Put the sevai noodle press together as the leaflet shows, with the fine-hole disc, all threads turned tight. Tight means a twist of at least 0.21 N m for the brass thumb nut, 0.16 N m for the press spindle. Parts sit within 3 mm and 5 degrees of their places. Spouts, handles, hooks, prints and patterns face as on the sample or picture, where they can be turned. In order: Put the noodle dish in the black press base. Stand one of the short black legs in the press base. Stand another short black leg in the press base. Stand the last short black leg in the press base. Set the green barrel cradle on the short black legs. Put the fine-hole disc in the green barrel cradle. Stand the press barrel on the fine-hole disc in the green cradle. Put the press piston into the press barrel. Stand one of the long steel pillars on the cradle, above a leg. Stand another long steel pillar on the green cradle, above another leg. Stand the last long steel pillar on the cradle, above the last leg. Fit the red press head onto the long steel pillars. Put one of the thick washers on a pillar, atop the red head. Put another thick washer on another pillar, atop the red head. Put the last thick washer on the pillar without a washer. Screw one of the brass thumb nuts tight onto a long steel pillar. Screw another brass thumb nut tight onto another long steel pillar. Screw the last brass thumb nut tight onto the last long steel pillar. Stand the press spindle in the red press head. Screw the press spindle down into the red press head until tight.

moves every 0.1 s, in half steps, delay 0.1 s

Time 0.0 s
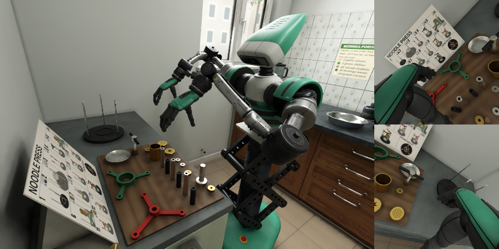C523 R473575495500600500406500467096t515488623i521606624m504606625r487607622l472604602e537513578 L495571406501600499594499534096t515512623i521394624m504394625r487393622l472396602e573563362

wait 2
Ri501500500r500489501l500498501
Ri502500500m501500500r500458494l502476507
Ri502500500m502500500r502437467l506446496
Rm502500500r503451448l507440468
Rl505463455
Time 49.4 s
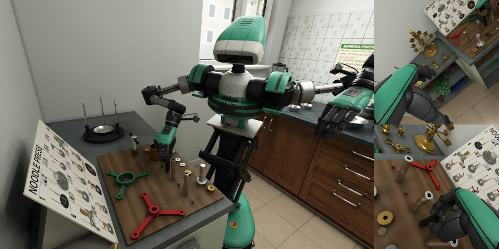C523 R483611415500600501458500409013t515533624i524560624m507561625r490541558l478541552e450569510 L612556375501600500590499543096t515512623i521394624m504394625r487393622l472396602e682531447

R499386503t501509497i499496499r499501499l500501499
R495384504t501510497i499495499m500494498r499501499
R480392519500502500500t501509497r499502499e491454499
R458408540500506500500e486454534
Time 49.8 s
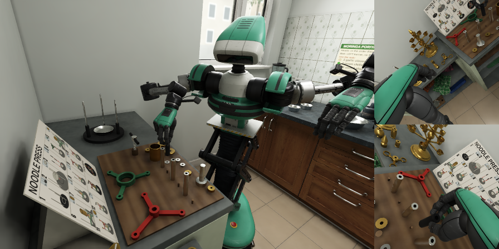C523 R483591415500600500458500409012t515534624i524560625m506561625r490542556l478542551e449564508 L612556375501600500590499543096t515512623i521394624m504394625r487393622l472396602e682531447

R437428560500512500500
R424444572500514500500
R418456577503514501500
R418466577502514499500
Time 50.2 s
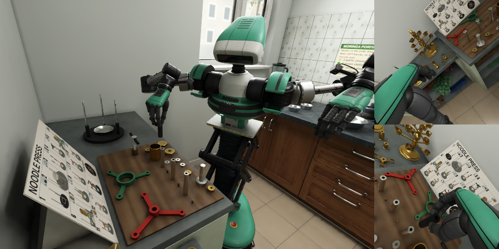C523 R470575428500600500451500413012t515534624i524560625m506560625r489543556l478542551e446555524 L612556375501600500590499543096t515512623i521394624m504394625r487393622l472396602e682531447

R418470577502514499500
R416472578500514500500
R417470579501514502500
R417470579500516500500
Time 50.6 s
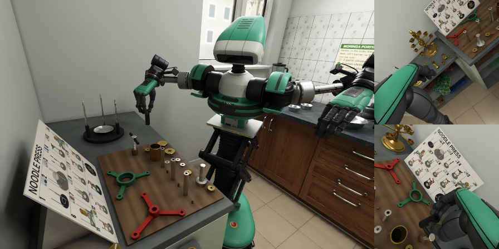C523 R453569443501600500443500418012t515534624i524560625m506560625r489543556l478542551e450549544 L612556375501600500590499543096t515512623i521394624m504394625r487393622l472396602e682531447

R417470579500516500500
R416470578500516500500
R416470578503514501500
R416470578503514501500e534482553
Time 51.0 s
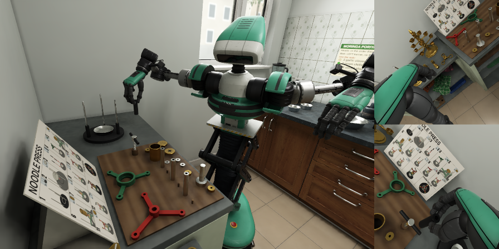C523 R439563458501600500435500424012t515534624i524560625m506560625r489543556l478542551e456544557 L612556375501600500590499543096t515512623i521394624m504394625r487393622l472396602e682531447

R416470578500514500500
R417470579500516500500
R417472579500516500500
R418470577501514502500
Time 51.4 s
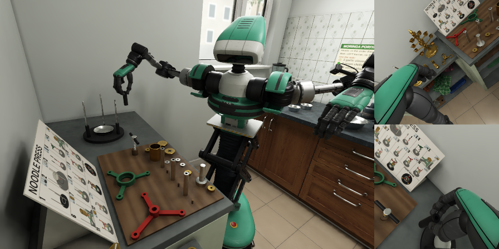C523 R422558474501600500428500431012t515534624i524560625m506560625r489543556l478542551e463540566 L612556375501600500590499543096t515512623i521394624m504394625r487393622l472396602e682531447

R416470578501514502500i499496499m499494497
R416470578500514500500
R417472579500516500500
R418470577501516502500
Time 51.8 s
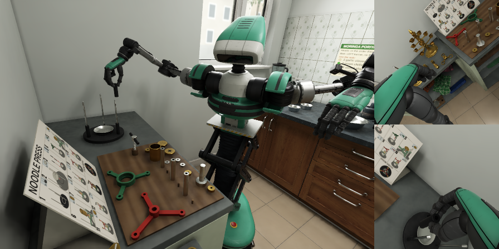C523 R405552490501600500421500438012t515534624i524560625m506560625r489543556l478542551e466539569 L612556375501600500590499543096t515512623i521394624m504394625r487393622l472396602e682531447

R418470577501514502500
R418470577501514502500e480510478
R417474579501516502500
R414478578501516502500
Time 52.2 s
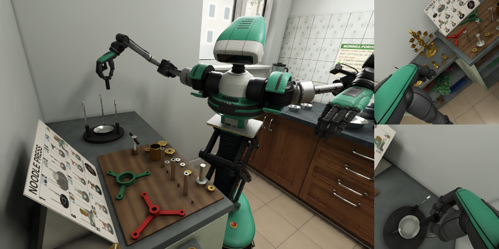C523 R387546508500600500415500448011t515534624i524560625m505560625r489543556l478542551e463540566 L612556375501600500590499543096t515512623i521394624m504394625r487393622l472396602e682531447

R419494574500514500500
R426516567500512500500
R447536549503510501500
R470544526
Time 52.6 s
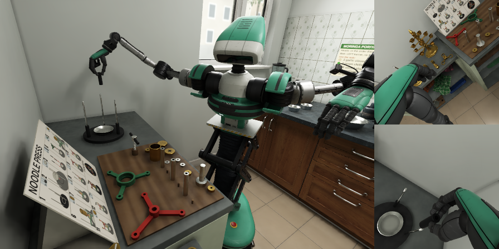C523 R373546521501600499411501455011t515534624i524560625m505560625r489543556l478542551e459541561 L612556375501600500590499543096t515512623i521394624m504394625r487393622l472396602e682531447

R491536508
R499518503
R502504499
hold
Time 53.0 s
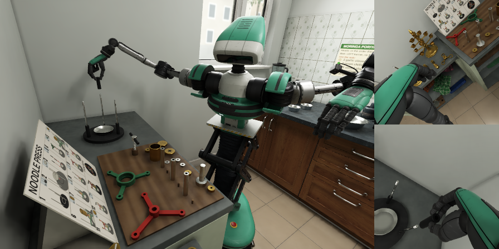C523 R369553525500600501410501457011t515534624i524560625m505560625r489543556l478542551e461541563 L612556375501600500590499543096t515512623i521394624m504394625r487393622l472396602e682531447

hold
R502514499
R503530497
R501536497
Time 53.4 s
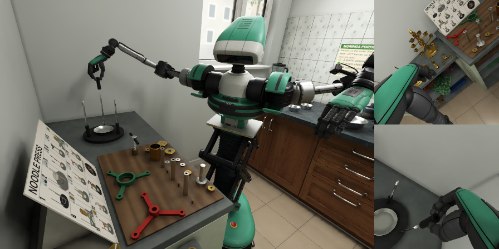C523 R370555525500600501409500458011t515534624i524560625m505560625r489543556l478542551e462540565 L612556375501600500590499543096t515512623i521394624m504394625r487393622l472396602e682531447

R502530499
R500520500
R500512500
R500506500
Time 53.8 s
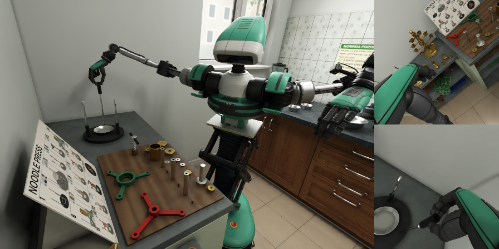C523 R370560524500600501409500457011t515534624i524560625m505560625r489543556l478542551e463539567 L612556375501600500590499543096t515512623i521394624m504394625r487393622l472396602e682531447

R502504499
R502506499
R500508500
Rt500508498i499495499
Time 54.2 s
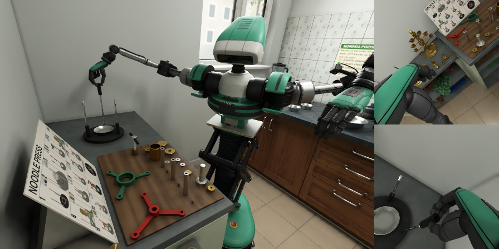C523 R370561524500600501409500458011t515534624i524560625m505560625r489543556l478542551e464539567 L612556375501600500590499543096t515512623i521394624m504394625r487393622l472396602e682531447

hold
hold
hold
R502520504495500498500
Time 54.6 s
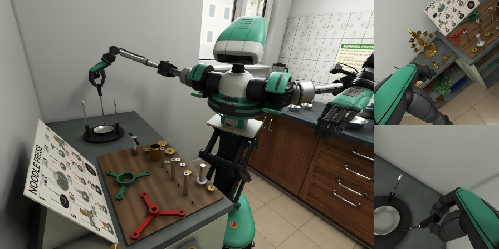C523 R370562524500600501409500457012t515533624i524560625m505560624r489543556l478542551e464539567 L612556375501600500590499543096t515512623i521394624m504394625r487393622l472396602e682531447

R502544506489500496500
R501564508481500491500
R499572507475500487500
R497574508472500486500
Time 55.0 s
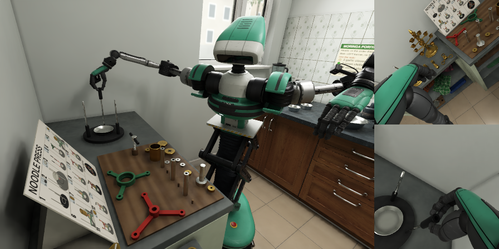C523 R370571525504600492409500457012t514533624i524559625m505560624r489543556l478542551e466539570 L612556375501600500590499543096t515512623i521394624m504394625r487393622l472396602e682531447

R496572506472500486500
R498568505470500487500
R499572503472500486500
R499580503477500488500
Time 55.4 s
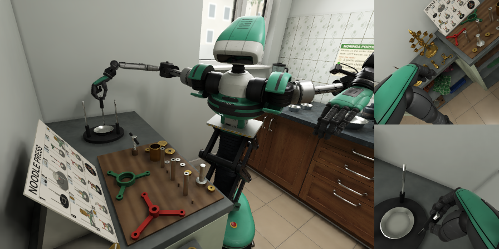C523 R370584526512596475410500457012t514533624i524560625m505560624r489543556l478542551e466541570 L612556375501600500590499543096t515512623i521394624m504394625r487393622l472396602e682531447

R498588501485500491500t502510497m501495499
R500594500492500497500
R502592499
R502576499
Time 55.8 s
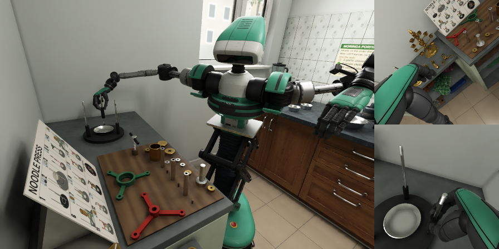C523 R369604526517592464410500457012t514533624i524560626m506560625r489543556l478542551e463546567 L612556375501600500590499543096t515512623i521394624m504394625r487393622l472396602e682531447

R502554499t502508498i499496498m500497498
R501530497t501503499i500499499m500499499
R501514497t500499500i500501500m500501500
Rt500498500i500501500
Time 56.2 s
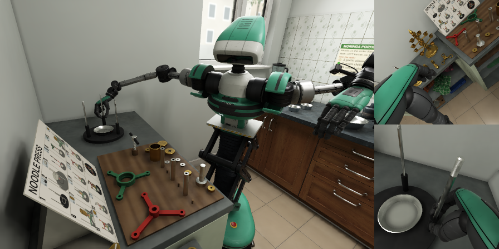C523 R369614526517592464410500457013t514532624i524561625m506560624r489543556l478542551e462547565 L612555375501600500590499543096t515512623i521394624m504394625r487393622l472396602e682531447

R502502499t500498500i500502501m500502501
Rt500498500i500503500m500503500
Rt500495500i500507500m500507500r500499501l500499501
Rt501495500m500507500l500500503
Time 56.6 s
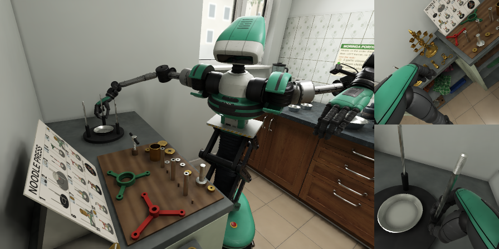C523 R370614526517592464410500457018t513530624i524563626m506562625r489543556l478542551e462547565 L612556375501600500590499543096t515512623i521394624m504394625r487393622l472396602e682531447

Rm500504500r500498506l500499504
Rt501499500i500501500r500499504l501498506
R499486503t501495500i500504500m500504500r500498506l501498504
R498466505t501490500i500509499m500510500r500499505l501500502
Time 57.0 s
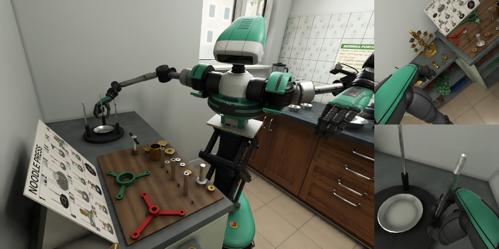C523 R370614526517592464410500457028t514525624i524569626m506568625r490541560l478541556e462547565 L612556375501600500590499543096t515512623i521394624m504394625r487393622l472396602e682531447

R498434505t501485500i500514499m500515500l501500502
R499406503t500483500i500517500m500517500
R500386500t500482500i500517500m500517500r500500501
R500378500t500486500i500514500m500514500l500499501
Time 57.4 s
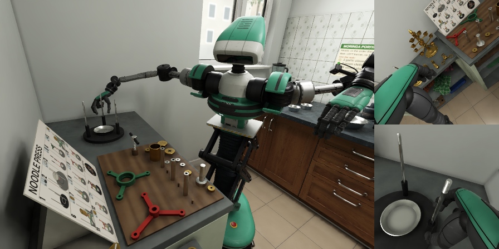C523 R369603527517592464410500457058t515511624i524583625m506584625r490540565l479540559e464545568 L612556375501600500590499543096t515512623i521394624m504394625r487393622l472396602e682531447

R500376500t500491500m500508500e498494501
R501378502
R504380494
R512386482502498499500
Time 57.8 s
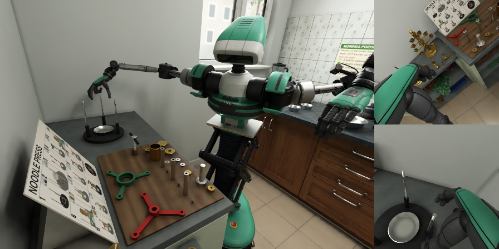C523 R369578527517592464409500458086t515496624i524597625m507597625r490540566l478539560e464543568 L612555375501600500590499543096t515512623i521394624m504394625r487393622l472396602e682531448

R526406454503494501500
R542440425505488502500
R554478407508486503500
R559508399509484505500
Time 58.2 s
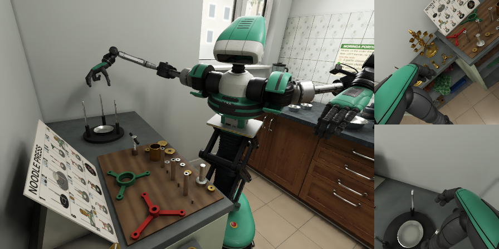C523 R375559516518593467412500453087t515496624i524597625m507597625r490540566l478539560e463541567 L612556375501600500590499543096t515512623i521394624m504394625r487393622l472396602e682531447

R561528398509484505500
R561536398507484506500
R559538399506486504500
R560540400506486504500
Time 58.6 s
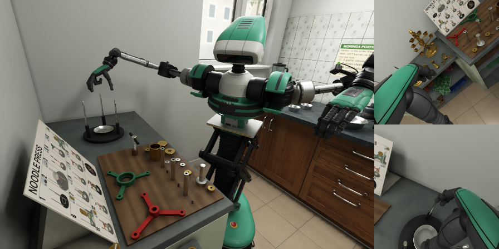C523 R385564498517595474416500445086t515496624i524597625m507597625r490540566l478539560e464541568 L612556375501600500590499543096t515512623i521394624m504394625r487393622l472396602e682531447

R559540399507486506500
R559538399507484506500
R559538399507484506500
R561538400507486506500
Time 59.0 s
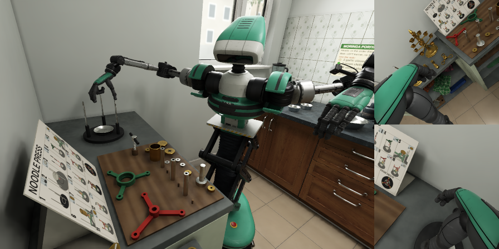C523 R398573476516597481423501436086t515496624i524597625m507597625r490540566l478539560e460542563 L612556375501600500590499543096t515512623i521394624m504394625r487393622l472396602e682531447

R561540400505486507500
R560538400505486507500
R560540400505484507500
R559538399506484508500
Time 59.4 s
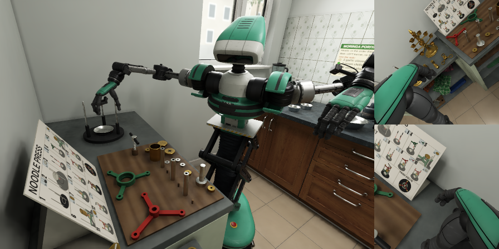C523 R409581455513598487430500429086t515496624i524597625m507597625r490540566l478539560e454547554 L612556375501600500590499543096t515512623i521394624m504394625r487393622l472396602e682531447

R559538399506486508500
R561538400506486508500e472526420
R561540400505486507500
R560538400505486507500
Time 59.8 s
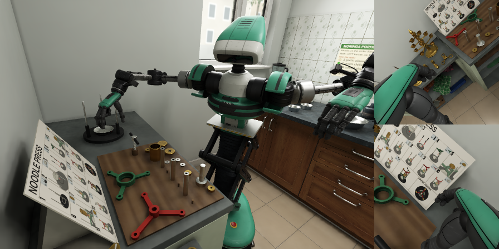C523 R421589435509599493438501422086t515496624i524597625m507597625r490540566l478539560e448552538 L612556375501600500590499543096t515512623i521394624m504394625r487393622l472396602e682531447

R560540400505486507500
R560542400504486509500
R558550403504486509500
R555560411504486509500e506526413
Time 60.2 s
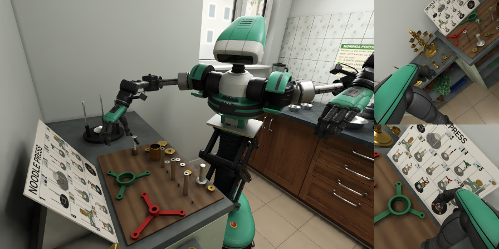C523 R432597415505600498446501416086t515496624i524597625m507597625r490540566l478539560e447559519 L612556375501600500590499543096t515512623i521394624m504394625r487393622l472396602e682531448

R546574424503488507500e511526425
R537588439501492506500e514532442
R524590459502494504500
R513576479
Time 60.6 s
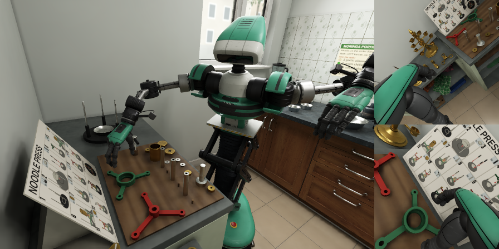C523 R441613400500600501453501412086t515496624i524597625m507597625r490540566l478539560e449565506 L612556375501600500590499543096t515512623i521394624m504394625r487393622l472396602e682531447

R503548492
hold
hold
hold
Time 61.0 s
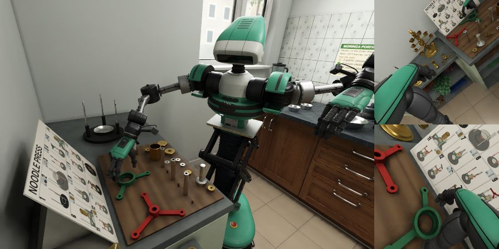C523 R442622399500600501454501411086t515496624i524597625m507597625r490540566l478539560e450567505 L612556375501600500590499543096t515512623i521394624m504394625r487393622l472396602e682531447

hold
R498514501
R499528503t500503500i500496500m500497500
R499536503t500509500i500491500m500491500
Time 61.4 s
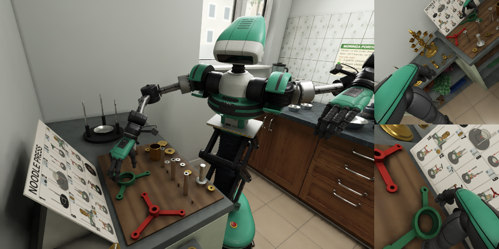C523 R442624399499600501454501411085t515497624i524596625m507597625r490540566l478539560e451568505 L612556375501600500590499543096t515512623i521394624m504394625r487393622l472396602e682531447

R500532500t500512500i500487500m500488500
R500520500t500511500i500494500m500489500
Rt500501500i499500500m500501500
Rt501508501i499495501m500497500r500500499l501500499
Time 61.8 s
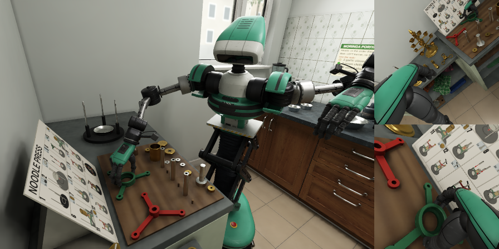C523 R442628399499600501454501411069t515504624i524589625m506588625r490540566l478539560e451570505 L612556375501600500590499543096t515512623i521394624m504394625r487393622l472396602e682531447

R501504502500500500500t501517500i499490500m500492499r500500497l501500497
Rt501524498i499486500m500487498
Rr500500497l501500497
Rt502524498r500500497l501501497
R500498500
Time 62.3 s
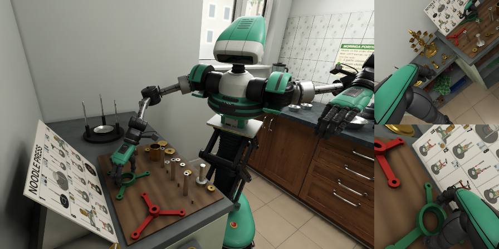C523 R442628399499600501454500411067t515506625i524588625m506588625r490540562l479539556e451570505 L612556375501600500590499543096t515512623i521394624m504394625r487393622l472396602e682531447

R500490500r500500497l500500498
R500472500t501523498r500501497l500500498
R500444500
R495416509e488466512
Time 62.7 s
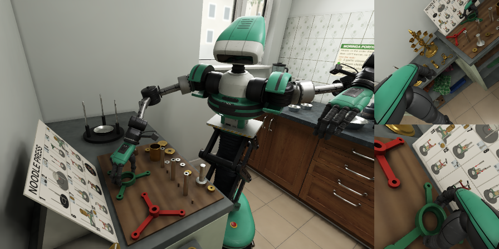C523 R442626399500600501454501411067t515506625i524588625m506588625r490540559l479540553e451569505 L611556375501600500590499543096t515512623i521394624m504394625r487393622l472396602e682531447

R487398525500504500500r500501498l500501498e484458524
R470400548500510500500e483460542
R459410566500514500500e485464561
R449428583500516500500r500501499l500501499e488466573
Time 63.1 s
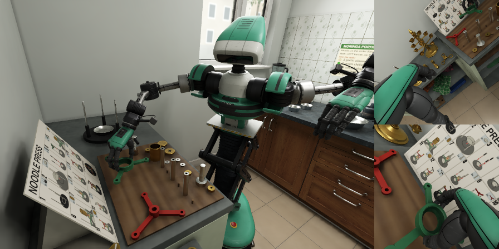C523 R439610403500600501451500413067t515506625i524588625m506588625r490541557l478541552e448563510 L612556375501600500590499543096t515512623i521394624m504394625r487393622l472396602e682531447

R445434589500518500500e492468577
R444440592500518500500e497470580
R442442593500518500500r499501500e502470575
R442444593502518499500e506468576
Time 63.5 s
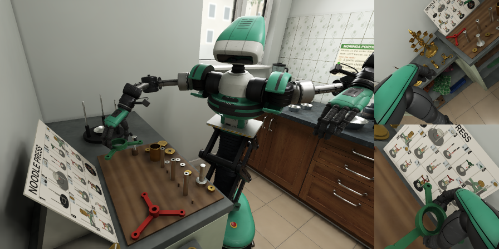C523 R427596423500600500440500420067t515506625i524588625m506588625r490542556l478542551e447555529 L612556375501600500590499543096t515512623i521394624m504394625r487393622l472396602e682531447

R442444593502520499500
R444444592500520500500
R442444593500520500500
R441444591500518500500
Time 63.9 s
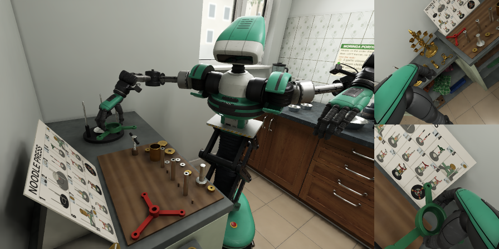C523 R417587439500600500431500428067t515506625i524588625m506588625r490543556l478542551e449551540 L612556375501600500590499543096t515512623i521394624m504394625r487393622l472396602e682531447

R441446591502518499500
R444444592502518499500
R444444592500518500500
R442444593500518500500
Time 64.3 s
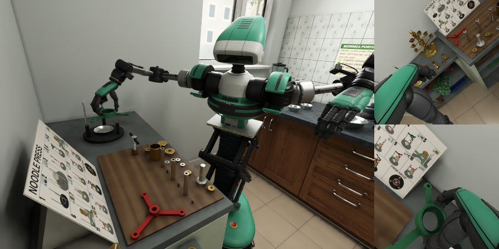C523 R404575460500600500421501439067t515506625i524588625m506588625r490543556l478542551e454546553 L612556375501600500590499543096t515512623i521394624m504394625r487393622l472396602e682531447

R444444592500520500500
R444444592500520500500
R444444592501518502500
R442448593503518501500
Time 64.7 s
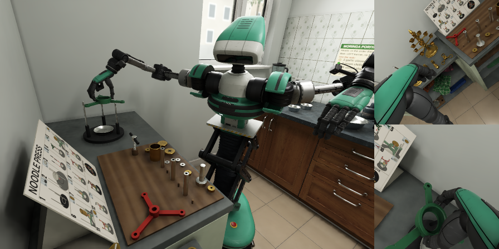C523 R393565478501600500414500450067t515506625i524588625m506588625r490543556l478542551e457544559 L612556375501600500590499543096t515512623i521394624m504394625r487393622l472396602e682531447

R442452593500520500500
R443468590500520500500
R449490583500518500500
R461516562501512502500
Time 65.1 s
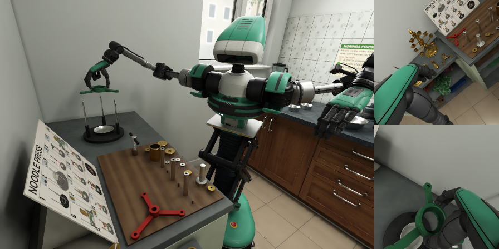C523 R382557497501600500408501461067t515506625i524588625m506588625r490543556l478542551e459543561 L612556375501600500590499543096t515512623i521394624m504394625r487393622l472396602e682531447

R480534535501506502500
R495534513
R503518501
hold
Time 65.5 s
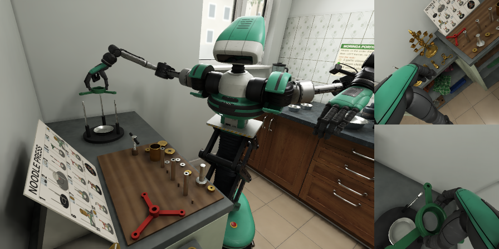C523 R378563504500600500406500465067t515506625i524588625m506588625r490543556l478542551e461542564 L611555375501600500590499543096t515512623i521394624m504394625r487393622l472396602e682531447

hold
hold
hold
hold
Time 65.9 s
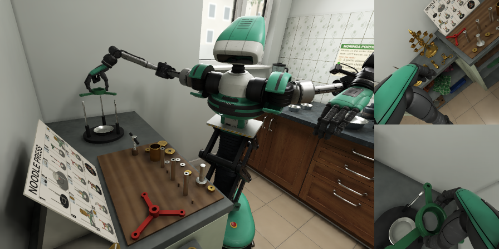C523 R378564503500600500406500465067t515506625i524588625m506588625r490543556l478542551e461542565 L612556375501600500590499543096t515512623i521394624m504394625r487393622l472396602e682531447

hold
R502494499
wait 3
R502510499500502500500
R500524500e505504507
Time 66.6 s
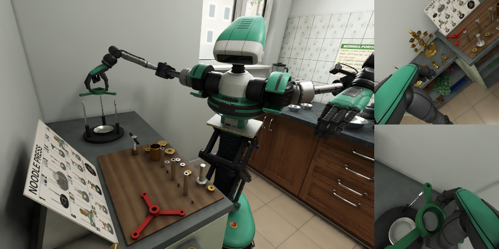C523 R378564503500600500406500465067t515506625i524588625m506588625r490543556l478542551e461542565 L611556375501600500590499543096t515512623i521394624m504394625r487393622l472396602e682531447

R501532502499502503500e507506510
R501524502
R503516501
R502508499
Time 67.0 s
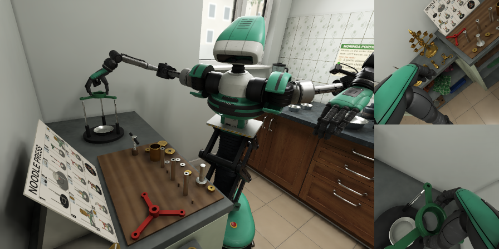C523 R378570504499600500406499466067t515506625i524588625m506588625r490543556l478542551e463543567 L611555375501600500590499543096t515512623i521394624m504394625r487393622l472396602e682531447

R502502499
R500502500
R502506499
R503508501
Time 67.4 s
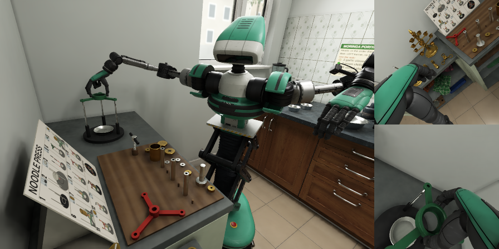C523 R378572503499600500406499466067t514506625i524588625m506588625r490543556l478542551e463543567 L611556375501600500590499543096t515512623i521394624m504394625r487393622l472396602e682531447

hold
hold
hold
R500512500
